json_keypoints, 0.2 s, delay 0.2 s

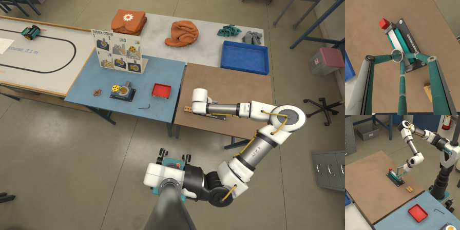R 547 -183 936, 25 -42 -87, -39 78 -49, 18, tips 0 -16 199, 13 8 200, -13 8 199. Base. Camera 110 7 1785, 35 8 -93, 22 -97 0
{"arm": {"points": [517.0, -133.0, 1040.9, 554.1, -198.1, 945.2, 539.3, -168.6, 926.9], "thumb": [0.0, -15.5, 199.4], "index": [13.2, 7.6, 199.8], "middle": [-13.1, 7.6, 199.3]}, "base": [0.0, 0.0, 0.000]}

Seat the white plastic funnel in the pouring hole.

{"arm": {"points": [510.9, -122.0, 1078.1, 548.0, -187.1, 982.4, 533.1, -157.6, 964.1], "thumb": [0.0, -15.1, 199.1], "index": [13.0, 7.6, 199.0], "middle": [-13.1, 8.1, 198.9]}, "base": [0.0, 0.1, 0.000]}
